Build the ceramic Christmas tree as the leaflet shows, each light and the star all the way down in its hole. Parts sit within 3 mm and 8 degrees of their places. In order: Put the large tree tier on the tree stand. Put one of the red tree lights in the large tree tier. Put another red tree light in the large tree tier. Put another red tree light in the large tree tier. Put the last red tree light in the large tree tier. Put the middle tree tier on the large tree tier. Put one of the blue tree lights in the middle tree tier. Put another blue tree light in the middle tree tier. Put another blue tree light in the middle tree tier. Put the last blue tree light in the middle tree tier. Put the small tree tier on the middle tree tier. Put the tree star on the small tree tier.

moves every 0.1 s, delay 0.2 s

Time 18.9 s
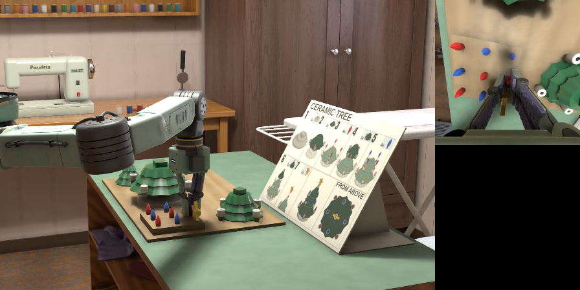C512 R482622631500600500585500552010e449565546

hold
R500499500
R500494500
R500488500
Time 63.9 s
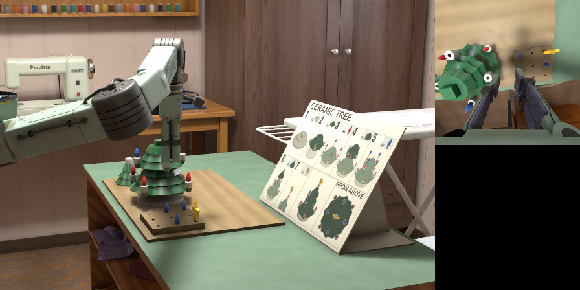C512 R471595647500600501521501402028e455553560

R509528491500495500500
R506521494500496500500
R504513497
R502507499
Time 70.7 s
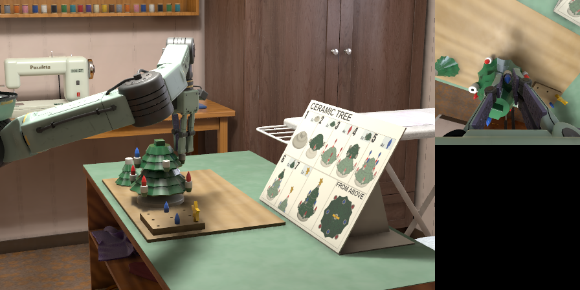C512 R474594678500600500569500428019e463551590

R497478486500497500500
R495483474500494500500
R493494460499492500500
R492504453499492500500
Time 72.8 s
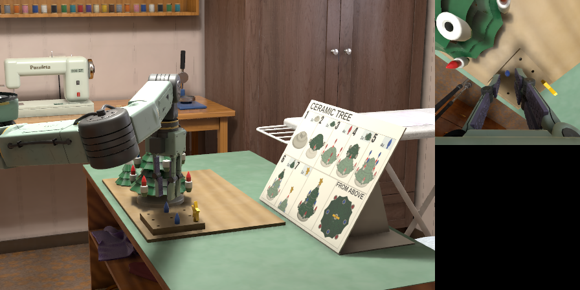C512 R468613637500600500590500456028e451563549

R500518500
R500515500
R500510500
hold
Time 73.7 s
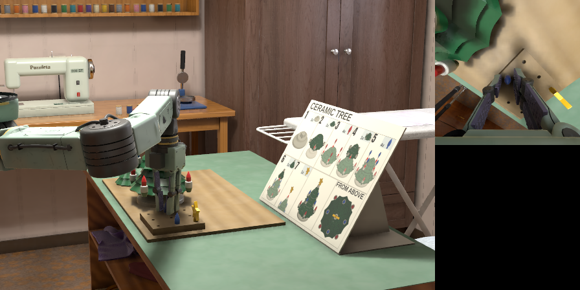C512 R467622637500600500590500456024e451567548

hold
hold
hold
hold
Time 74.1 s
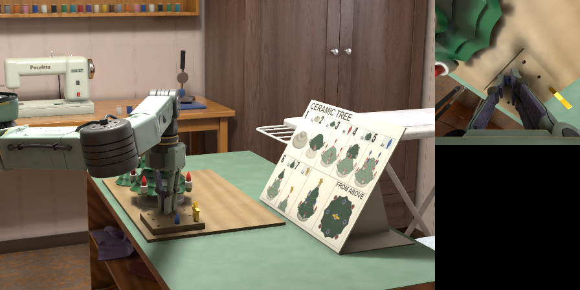C512 R467622637500600500590500456010e451567548

hold
R500497500
R500493500
R500486501500499500500
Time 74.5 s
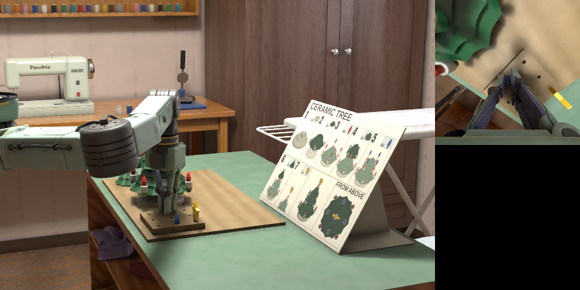C512 R467622637500600500590500456010e451567548

R500480503500497500500
R499472508500493500500
R499465515500488500500
R499460521499485500500
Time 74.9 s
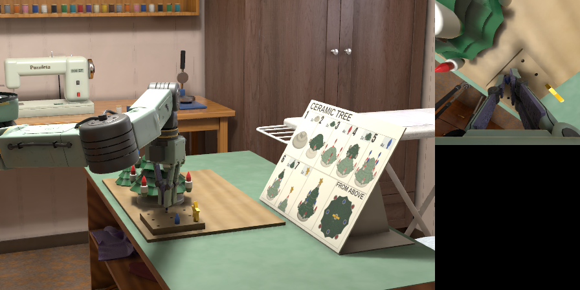C512 R467616637500600500591500458010e451564549

R499458525500484500500e507467526
R498461527500484500500e505466526
R498465526500486500500
R499473524500488500500
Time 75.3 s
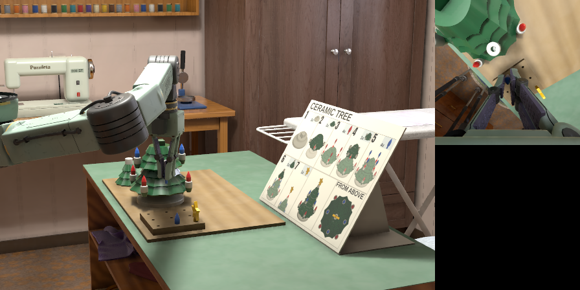C512 R467601645500600500597500476010e454555557

R499481521500490500500
R499488517500493500500
R499495512500496500500
R500500507501498500500
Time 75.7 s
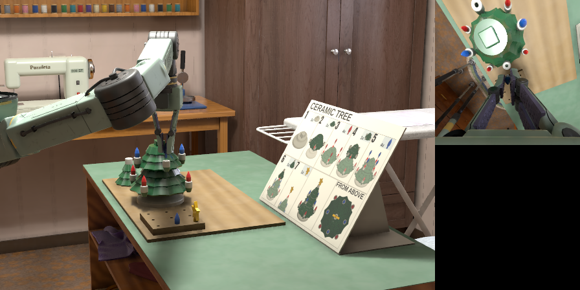C512 R466589655500600500600500494010e456547568

R500501503
hold
hold
hold
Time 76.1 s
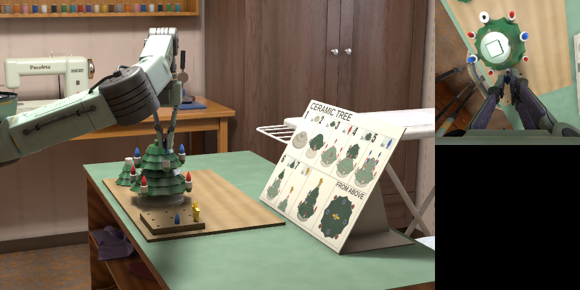C512 R466587659500600500600500498010e457546571

R501504500
R501508500
R500511500
R500511500
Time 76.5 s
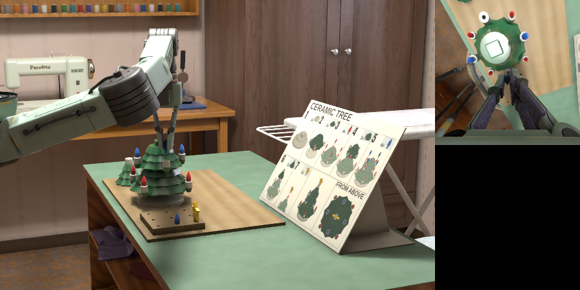C512 R466588659500600500600500498010e457547571

R500511500
R500510500
R500508500
R500506499
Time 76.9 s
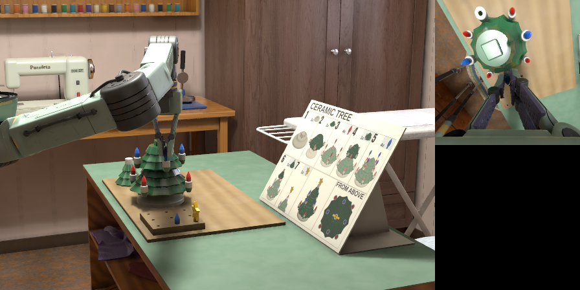C512 R466593659500600500600500498010e458549571

hold
R500501500
hold
hold
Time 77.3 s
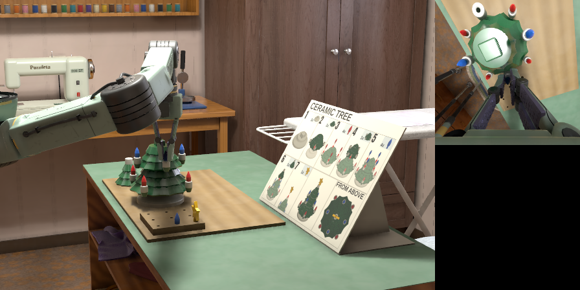C512 R466595659500600500600500498010e458550570

R500500500500500500510
R500500500500500500509
hold
hold
R500497500
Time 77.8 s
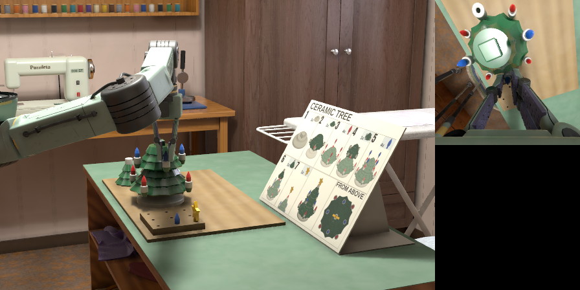C512 R466595659500600500600500498019e458550570

R500492500
R500485500500499500500
R500479499
R501480495500498500509
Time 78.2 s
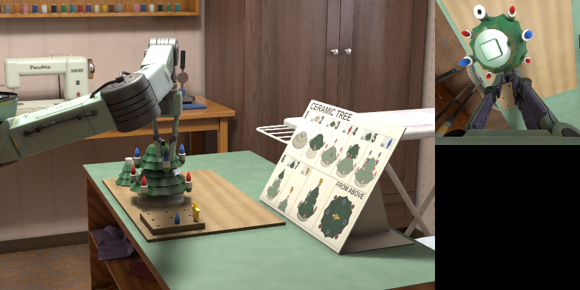C512 R466593659500600500600500498019e458549570

R502489488500497500500
R505503478499495500500
R507516470499493500500
R508525463500492500500e487513464
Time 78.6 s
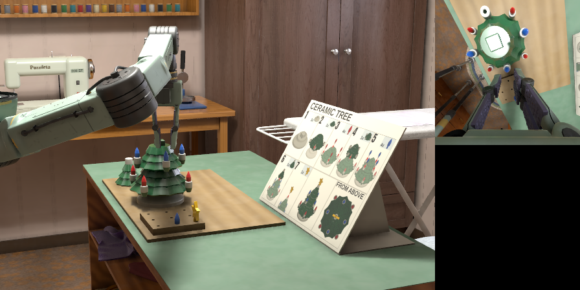C512 R466587656500600500600500502028e456547569

R509530460500491500500e481509460
R509532458500490500500e481514463
R509532459500490500500e482522464
R508529461500491500500
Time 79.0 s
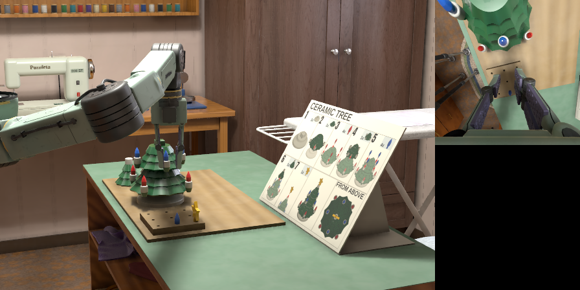C512 R470597640501600500599499514028e452551555

R508527463499491500500
R507521468499492500500
R506515473500494500500
R504509479500496500500
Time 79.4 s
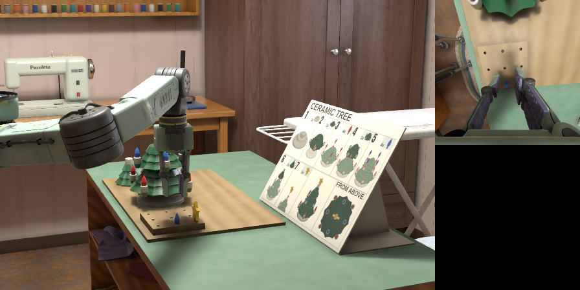C512 R474609624500600500596500528028e444561541

R503504486
R502501492499499500500
hold
hold
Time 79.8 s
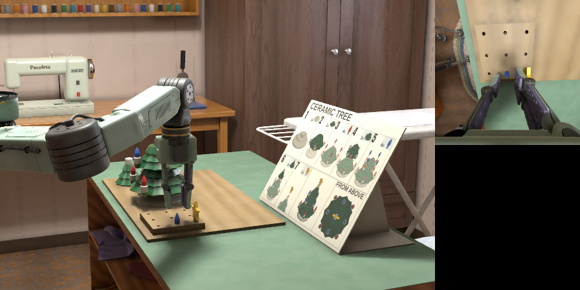C512 R476613616500600500595500532028e439565535

hold
R499504500500500500496
R499508500
R499514500
R500516500
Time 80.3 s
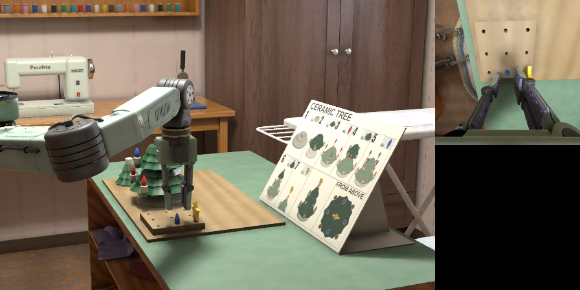C512 R476614616500600500594500533026e439565534

R500515500
R500512500
R499509500
R500506499
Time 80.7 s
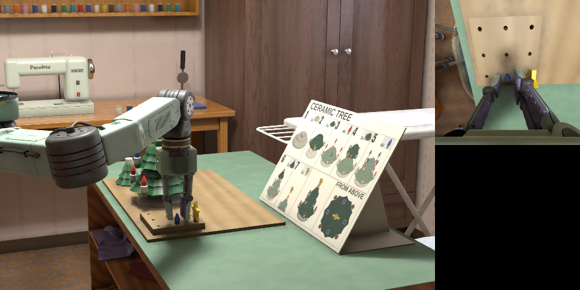C512 R476620616500600500594500533024e439568534

hold
R500501500
hold
R500500500500500500476
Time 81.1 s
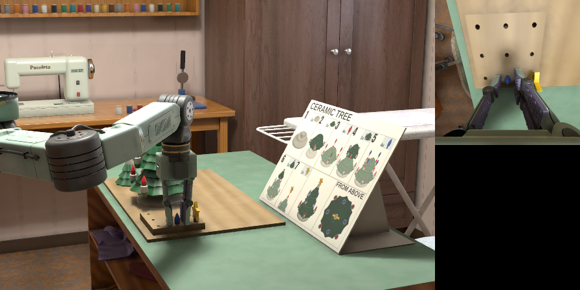C512 R476622616500600500594500533024e439569534

R500500500
hold
hold
hold
hold
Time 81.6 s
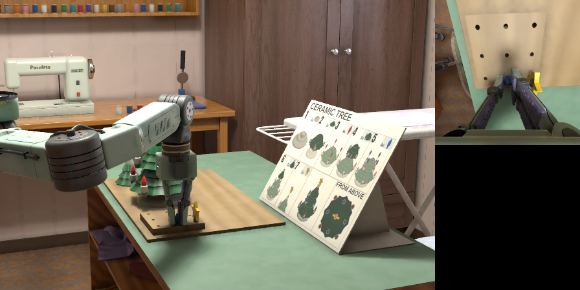C512 R476622616500600500595500533011e439569534

hold
hold
R500497500
R500491500
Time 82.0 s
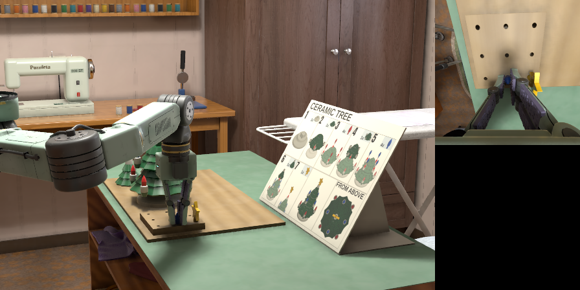C512 R476622616500600500594500533010e439569534

R499483502500499500500
R498477506500498500500
R496471514500496500500
R494464524500494500500
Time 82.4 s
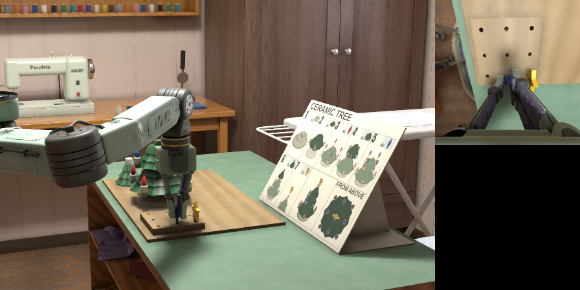C512 R475617616500600500594500534010e439567534

R492460533500493500500e514463525
R490461538500493501500e514459530
R489461541500492501500
R489463542500492500500
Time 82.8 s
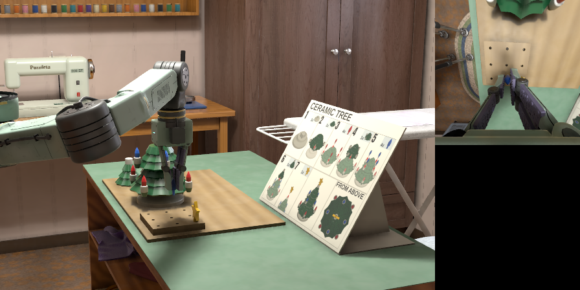C512 R472602627500600500591500541010e443558541

R489467543500493500500
R488468546500493500500
R487472547501492500500e517488543
R487475548501492500500e517492545
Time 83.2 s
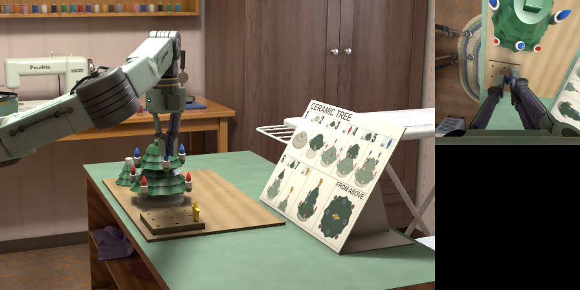C512 R467587645500600499586500551010e450545556

R486481551500492500500
R486490552500493500500
R487501551501493500500
R488511546501493500500
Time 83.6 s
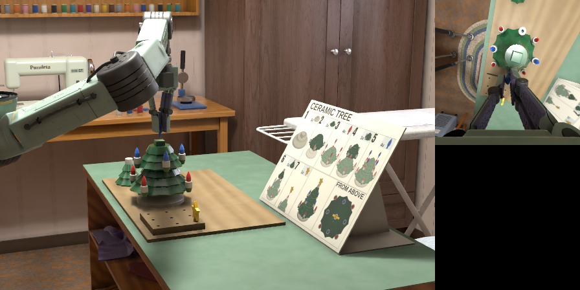C512 R461578665500600499579501561010e456540576

R491518537501494499500
R493522526501495499500
R496519516501497500500
R498514509501498500500
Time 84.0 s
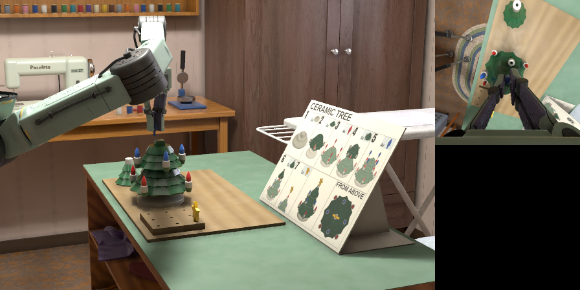C512 R456582683500600499574500568010e459539594

R499508504
R499504501500499500500
hold
hold
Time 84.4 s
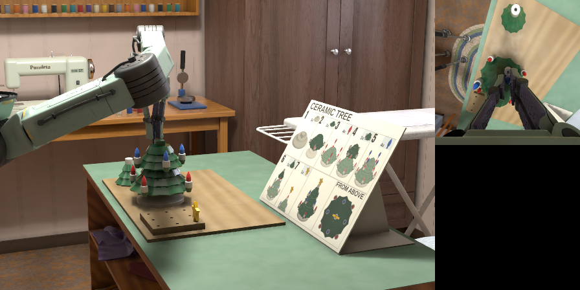C512 R455587687500600500572500570010e460542598

R501504500
R501508500
R501511500
R500511500
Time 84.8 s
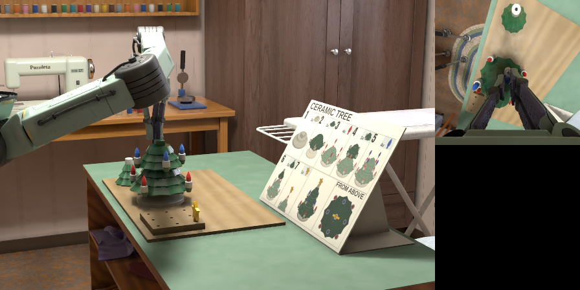C512 R455588687500600500571500570010e460542598

R500510500
R500509500
R500508500
R500507500
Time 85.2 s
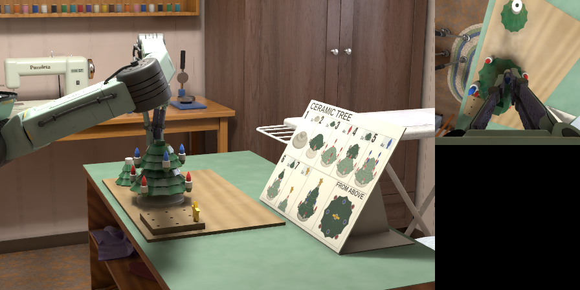C512 R455593687500600500571500570010e461544598

hold
hold
hold
R500500500500500500510
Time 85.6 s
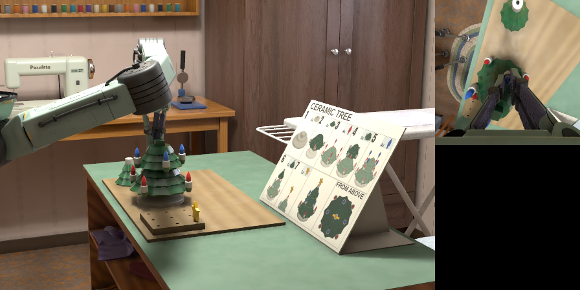C512 R455595687500600500571500570010e462546598

R500500500500500500509
hold
hold
R500497500
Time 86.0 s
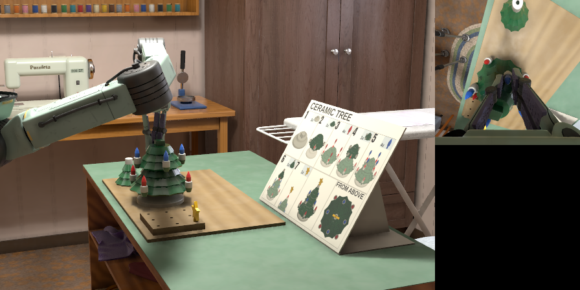C512 R455595687500600500571500570019e462546597

R500492500
R500486500
R499480500
R497482504500500500521
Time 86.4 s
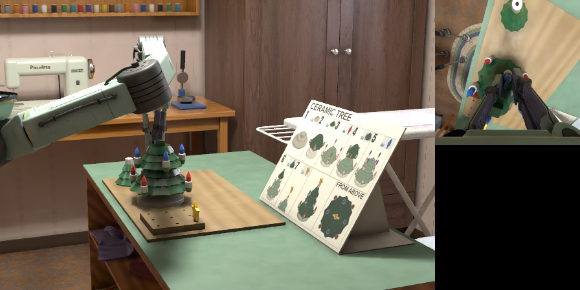C512 R455593687500600500571500570019e461545598

R493490510
R487502518
R482513526
R478520532
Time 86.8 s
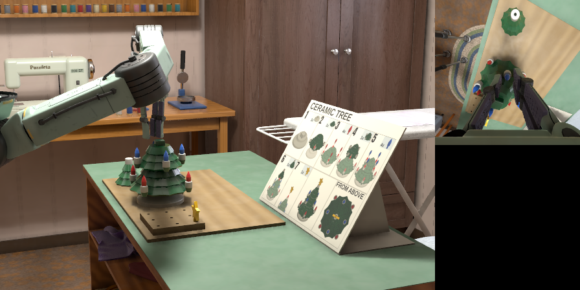C512 R453587689500600500571500570026e460542600

R476524535
R476524534
R477522531
R481517527
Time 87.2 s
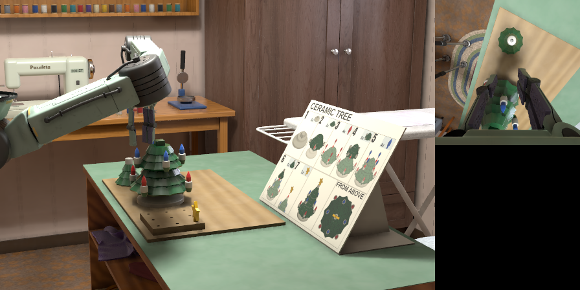C512 R442597704500600499571501570040e459545616

R484513523
R488508517
R492504511
R496501506
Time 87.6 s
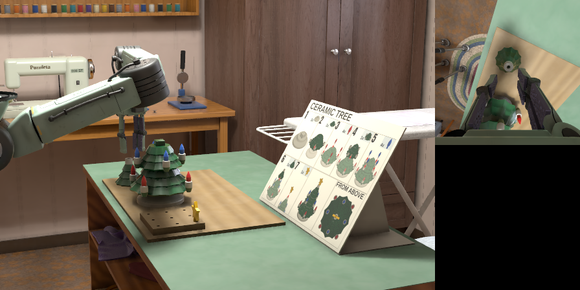C512 R435603713500600499571500570040e458547625

hold
hold
hold
R500505499500500500496
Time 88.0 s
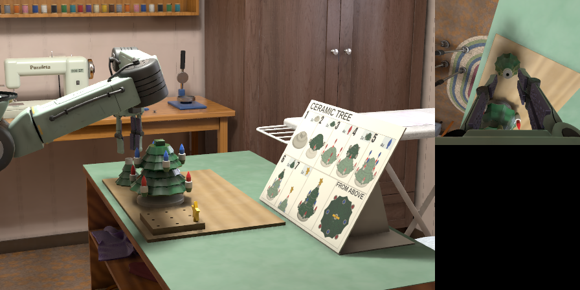C512 R434603715500600500571500570040e457547628

R500512499
R500517500
R500517500
R500514500
R500509500
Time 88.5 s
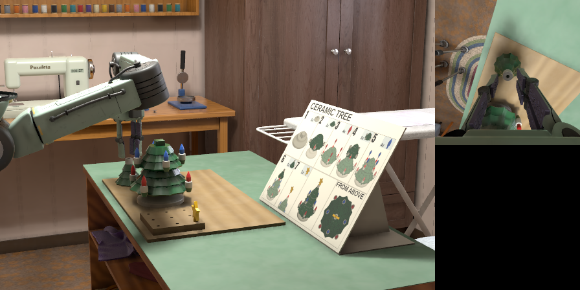C512 R434607715500600500571500570036e458549628

R500504500
hold
R500500500500500500464
hold
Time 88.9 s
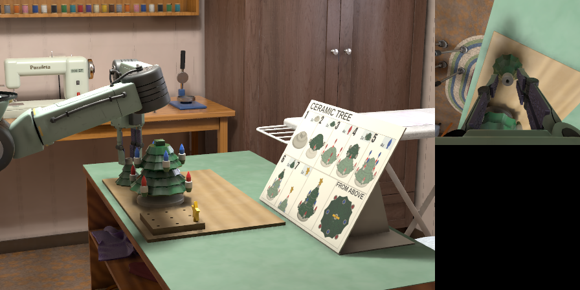C512 R434611715500600500571500570036e458551628

hold
hold
hold
hold
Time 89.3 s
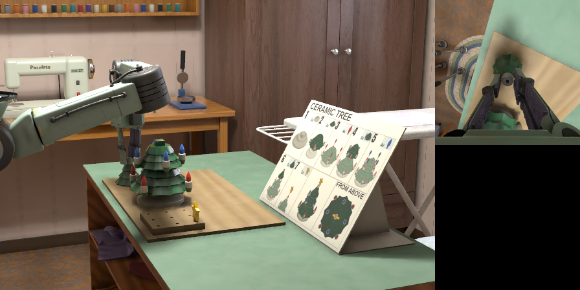C512 R434612715500600500571500570021e458551628

hold
hold
R500499500
R500494500
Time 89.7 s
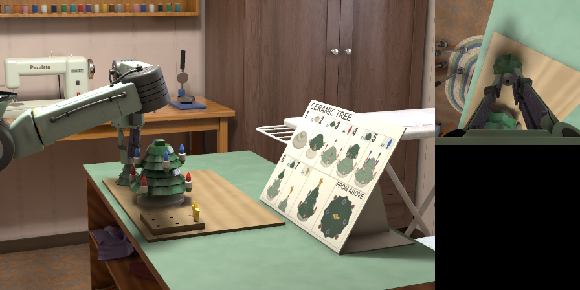C512 R434612715500600500571500570020e458551628

R500487499500499500500
R501474498500497500500
R503462495500496500500
R506453490500495500500
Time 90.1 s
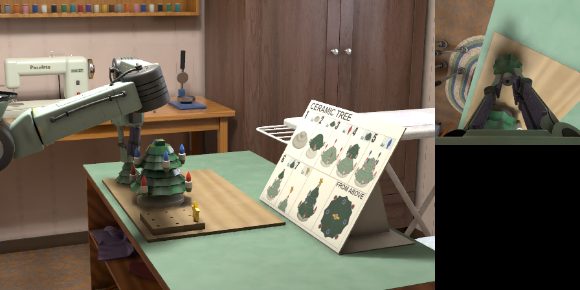C512 R434609715500600500571500570020e458550628

R510450483500493500500
R514451477500493500500
R517454472500493500500
R520460467499493500500
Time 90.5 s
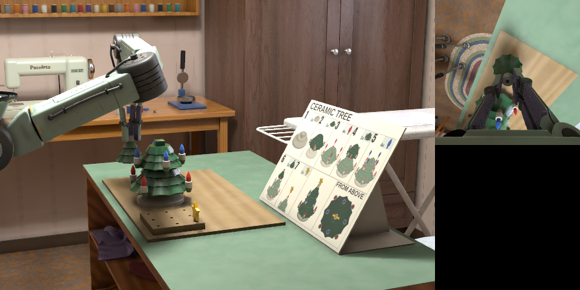C512 R436591711500600500565500576020e457543624

R522464463499493500500
R524472460499493500500
R526477457499493500500
R526484457499494500500
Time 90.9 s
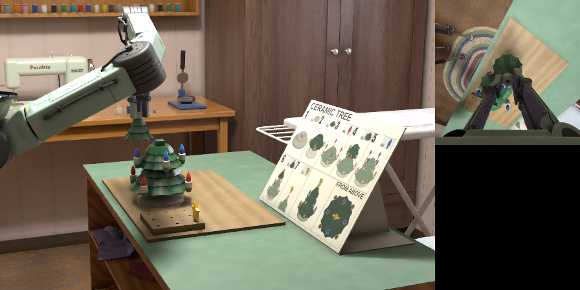C512 R444574698500600501557500582020e457537612

R523492460499495500500
R520499467499495500500
R515503475500496500500
R511505483
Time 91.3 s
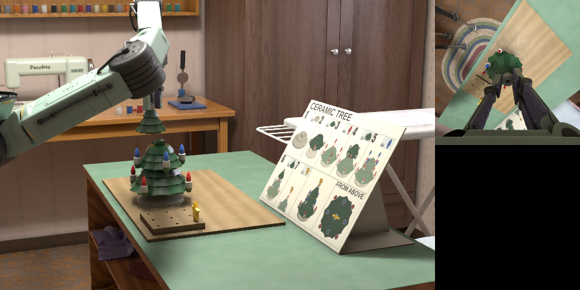C512 R455567681500600500550500587020e458537596

R506504490500499500500
R502503496499499500500
R501501499
hold
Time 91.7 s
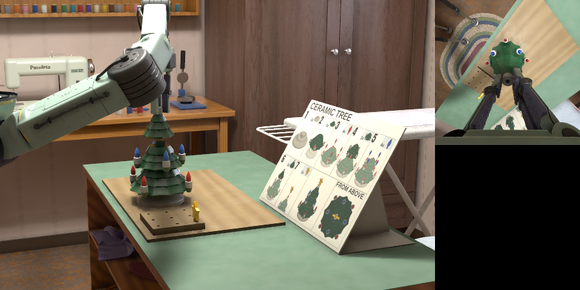C512 R460568673500600501546499589020e459540589

hold
R500502500
R500505500
R500506500
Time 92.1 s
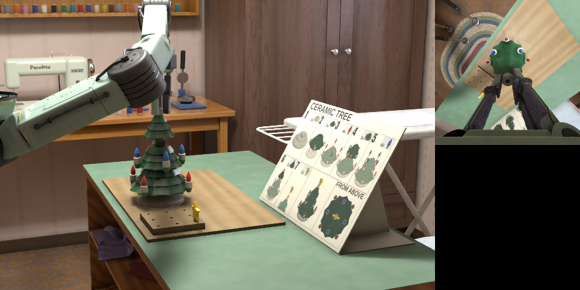C512 R461568673500600500546500589020e459540589

R500506500
R500505500
R500504500
hold
